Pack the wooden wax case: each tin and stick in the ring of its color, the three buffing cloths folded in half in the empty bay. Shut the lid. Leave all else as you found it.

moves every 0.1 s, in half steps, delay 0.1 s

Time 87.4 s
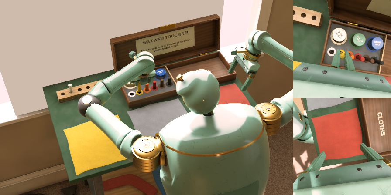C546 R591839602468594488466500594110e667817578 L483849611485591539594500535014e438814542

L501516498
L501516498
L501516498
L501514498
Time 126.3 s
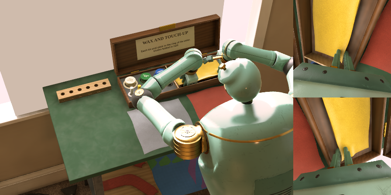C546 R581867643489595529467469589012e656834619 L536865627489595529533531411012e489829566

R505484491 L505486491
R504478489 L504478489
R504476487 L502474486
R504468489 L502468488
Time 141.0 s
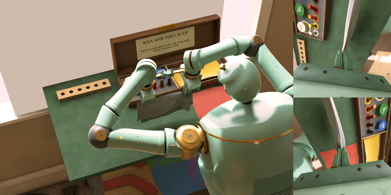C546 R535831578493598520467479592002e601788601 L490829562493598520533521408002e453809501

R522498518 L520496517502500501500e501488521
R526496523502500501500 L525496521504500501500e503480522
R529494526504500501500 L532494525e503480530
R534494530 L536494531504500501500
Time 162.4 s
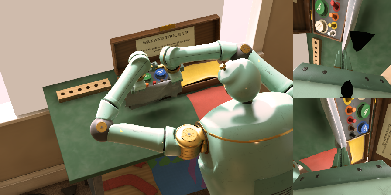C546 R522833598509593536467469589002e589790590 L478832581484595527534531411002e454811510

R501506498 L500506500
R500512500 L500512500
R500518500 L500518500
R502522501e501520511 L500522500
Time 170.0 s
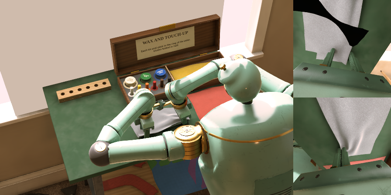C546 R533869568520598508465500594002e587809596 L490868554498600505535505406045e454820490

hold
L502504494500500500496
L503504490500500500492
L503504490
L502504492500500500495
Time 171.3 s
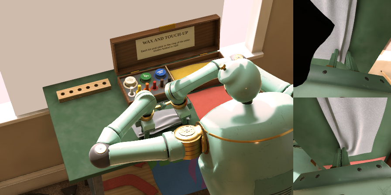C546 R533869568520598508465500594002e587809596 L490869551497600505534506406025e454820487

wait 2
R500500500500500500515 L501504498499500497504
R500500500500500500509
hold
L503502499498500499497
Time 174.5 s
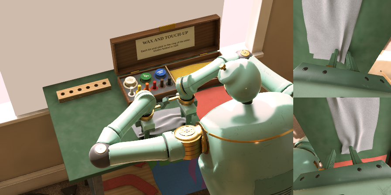C546 R534863565503600502465499594043e594809603 L490869551498600505535505406026e454820487

R495502515503500505500
R497500510503500503500
hold
hold
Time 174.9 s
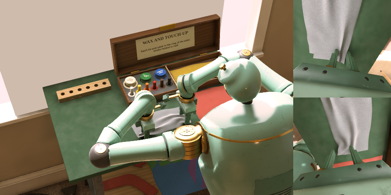C546 R533863569499600504466496594046e596810604 L490869551498600505535505406026e454820487

R499500502 L501496498498500499504
R499500504499498502503 L501488498498500499503
R501498504 L502482501
R501496504500500500495 L502478501
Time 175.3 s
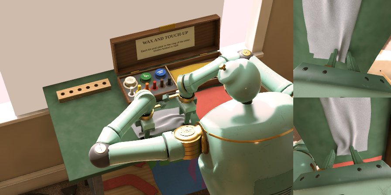C546 R533863569498600504465496594049e596810604 L490867551498600504535505406029e454820487

R500498506 L499478504498500499500
R499498510498500499497 L496480507
R499498516496500499500 L493482515496500499504
R497498522494500498496e506514506 L491484522496500499500
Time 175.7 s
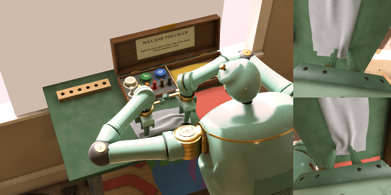C546 R533863571498600503465496594041e597810605 L490863552499600503535504406029e454819489

R496500530e506518506 L485492533496498499500
R496502537496500499496 L483500541496500499497
R495502541496500499500 L481504544496500501500
R495504541496500499497 L481504544
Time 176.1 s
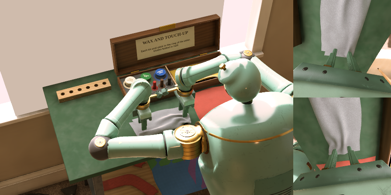C546 R532863577500600500465500594033e598813606 L487861559500600500535500406032e453820497

R496504537496500499500 L483502541498500499500
R497506528 L488506532
R499512516 L492512518500500500500
R500518506500500500500 L496518507
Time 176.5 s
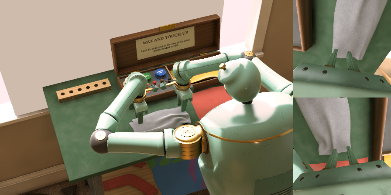C546 R531864585501600497465503594030e600816608 L483862568501600498535497406030e453821505

R500518500 L500518500
R500516500 L502516501
R500512500 L501512498
R500510500 L501510498
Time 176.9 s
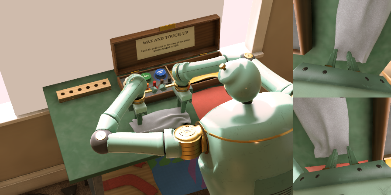C546 R531868586501600497465503594030e600818608 L483866569501600498535497406030e453823505

R501508498 L501508498
R501508498 L500508500
hold
hold
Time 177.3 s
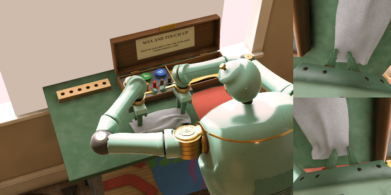C546 R531870586501600497465503594030e600820608 L483868569501600498535498406030e453824505

R499506502498500499495 L499504502500500500495
R498506506498500499490 L498504506500500500490
R498506506 L498504506
R499506504501502498497 L498504506498500499497
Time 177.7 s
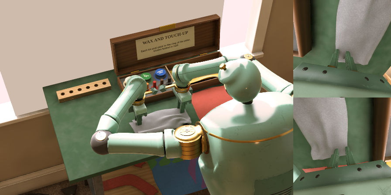C546 R531870587500600497465503593020e600820608 L483868570501600498535498406020e453824505

R499506504 L498504506
R499506504498500499496 L498504506500500500495
R498506506 L498504506
R499506504500500500496 L498504506500500500496
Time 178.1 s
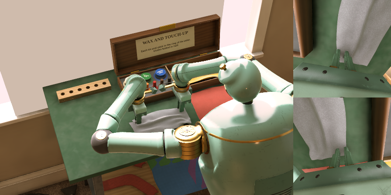C546 R530870588501600497465503594013e600820608 L482868571501600498535497406014e453824507

R498506506 L498504506
R499506504500500500497 L496504505500500500495
R498506506 L496504505
R498504506500500500505
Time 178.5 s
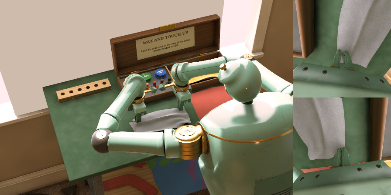C546 R530870589500600497465503594003e600820608 L482868571501600497535497406010e453824508

L499504504
hold
hold
R499506502501500498495 L499504502502500501495
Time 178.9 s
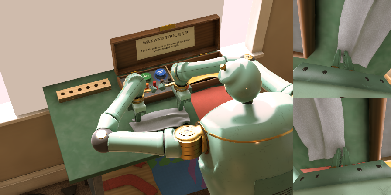C546 R530870589500600497465503594006e600820608 L482868572501600497535497406010e453824508

hold
L498504499500500500500
hold
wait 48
R500498500500500500507
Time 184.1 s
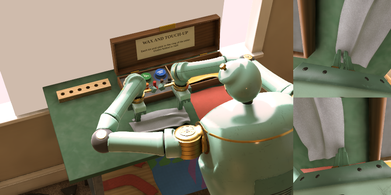C546 R530870589501600497465503594000e600820607 L482868572501600498535498406009e453824508

R500494500500502500515
R501490496
R502488492500500500520
R503490490502500501500
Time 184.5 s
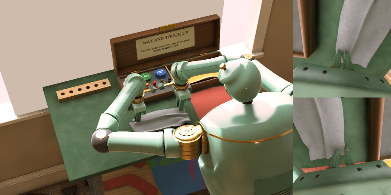C546 R530869589501600497466504594015e600819607 L482868572501600498535498406009e453824508

R506494489502500501513
R506498487502500501500
R504500489
R502504494
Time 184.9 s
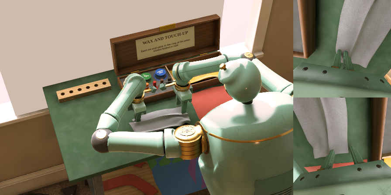C546 R531867587500600498465502594048e600817608 L482868572501600498535498406009e453824508

R501508498
R500512500
R500512500
R500514500
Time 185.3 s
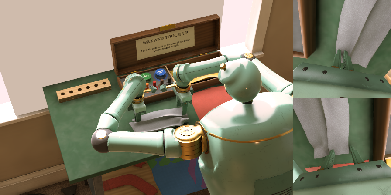C546 R531869586500600498465502594048e600818608 L482868572501600498535498406009e453824508

R500510500
hold
hold
R499506502502500501495
R496506505502500501490
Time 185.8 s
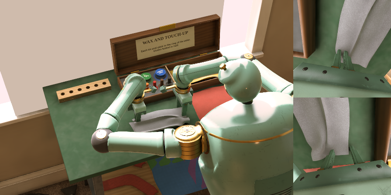C546 R531870586500600498466502594048e600819608 L482868572501600498535498406009e453824508

hold
R498504508503500499492
hold
R498506506502500501495
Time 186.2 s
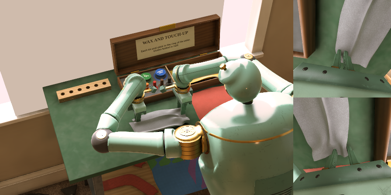C546 R531870587501600498465502594031e600819608 L482868572501600498535498406009e453824508

R498504506
R498504508502500501494
hold
R498504506502500501494
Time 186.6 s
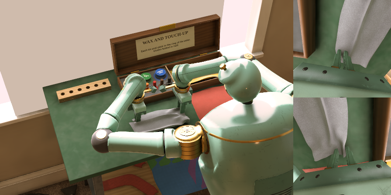C546 R531870587500600498465502594022e600819608 L482868572501600498535498406009e453824508

hold
R498504506502500501495
R498504506
R498504506501500498496
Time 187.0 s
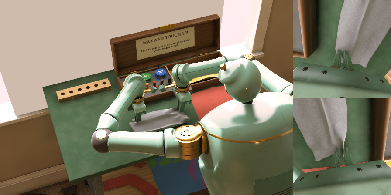C546 R530870588500600498465502594013e600819608 L482868572501600498535498406009e453824508

R498504506
R498504506502500501500
hold
hold
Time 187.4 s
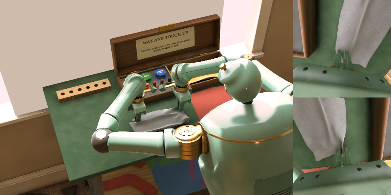C546 R530870588501600498465502594009e600819608 L482868572501600498535498406009e453824508

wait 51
R499498502 L500498500
R499492502 L500490500
R500482500502500501495 L498484499502500501500
R501476498 L498480499504500501500
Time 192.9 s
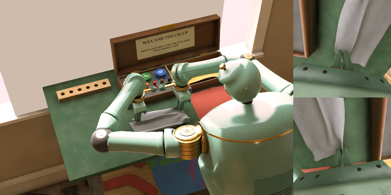C546 R530869589500600498465502594007e600819608 L482867572501600498535498406006e453824508

R501478498502500501500 L501480498
R502484501e500496500 L501484498501500503500
R502492501
L501496498
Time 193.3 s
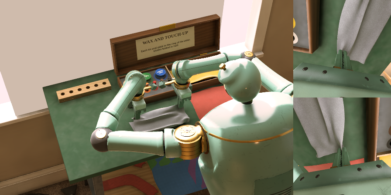C546 R530865589500600500465500594002e600816608 L482863572500600500535500406002e453822507

R501498498
hold
hold
hold
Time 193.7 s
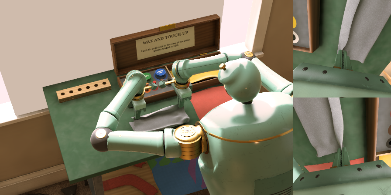C546 R530865589500600499465501594002e600816608 L482863572499600500535500406002e453822507

hold
R501488498504500501500 L503488499502500501500
R501476496506500502500 L503476497506500502500
R502462494508500502500 L502462494510500503500
